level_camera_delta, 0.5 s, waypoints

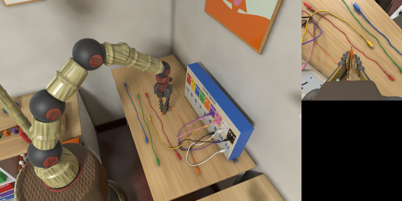R 27 910 788, 2 100 -10, -89 6 45, 11. Camera 989, -4 72 69, 100 6 0

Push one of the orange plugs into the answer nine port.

R503458504499435502489
